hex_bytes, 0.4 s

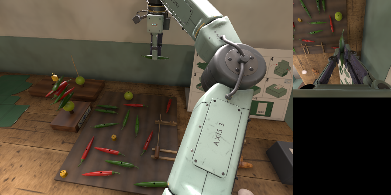R 35 245 556, 0 100 0, 22 0 98, 12. Base. Camera 1358, 0 65 76, 100 0 0

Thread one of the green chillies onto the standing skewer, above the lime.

8198137A780E80073FEBF800800800
